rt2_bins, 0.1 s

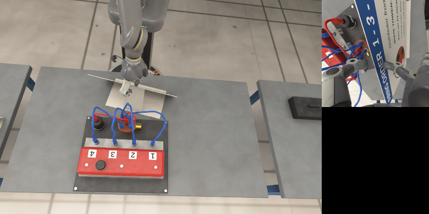R 505 120 246, 17 2 -99, -93 32 -15, 36, tips 0 -31 158, 30 125 157, 0 28 160, -30 124 157. Base. Camera 955 244 1055, -43 2 -90, -18 98 11

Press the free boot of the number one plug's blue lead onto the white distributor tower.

0 126 128 133 128 128 128 196 128 128 128 128 128 128 128 128 128 128 128 128 128 128 128
